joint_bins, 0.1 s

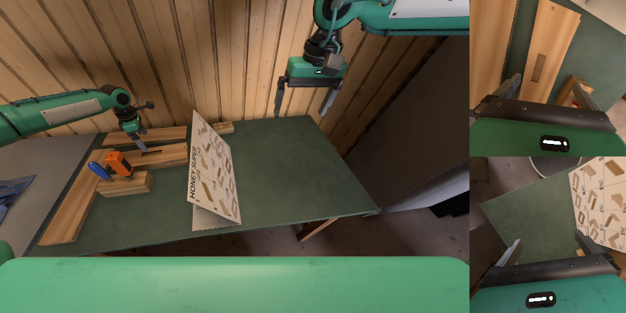R joints 135 40 -115 111 -57 84 -118, 495 -172 1214, 0 0 -100, 0 100 0, 110. L joints 96 55 -108 85 97 -76 -42, 644 405 960, -1 -4 -100, -94 -35 2, 110. Torso joints 671. Base. Head 0 50. Camera 133 1 1458, 64 0 -77, 0 -100 0

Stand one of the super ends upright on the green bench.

128 128 128 128 128 128 128 255 123 126 127 124 125 131 120 255 128 128 128 128 128 128
